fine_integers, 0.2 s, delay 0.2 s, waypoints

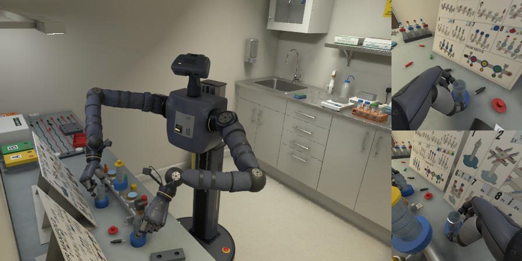R 602 -39 59, -10 54 -84, 99 17 0, 26, tips 15 18 125, 15 73 126, 6 44 64, -10 43 57, -22 41 52. L 646 251 55, 35 -42 -84, -77 -64 0, 26, tips 14 -19 124, 15 -74 126, 7 -45 64, -10 -42 57, -22 -42 52. Base. Camera 1217 929 793, -73 -57 -38, -63 78 4
60165,-3865,5852,-17090,-20325,-5034,2561,1493,1825,12458,1473,7332,12588,642,4440,6381,-978,4269,5679,-2151,4115,5159,64599,25054,5538,25365,-11839,7552,2558,1425,-1859,12447,1456,-7357,12566,670,-4478,6365,-1034,-4236,5668,-2193,-4152,5173,0,0,0

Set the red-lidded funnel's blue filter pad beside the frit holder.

60580,-6490,9851,-16991,-20359,-5010,3302,1493,1425,12458,1476,7965,12579,642,4380,7272,-969,4241,6364,-2151,3915,5659,62976,27074,9608,25302,-11934,7544,3077,1525,-1459,12447,1461,-7916,12557,669,-4312,7410,-1028,-4155,6276,-2193,-4052,5573,-1,1,-5
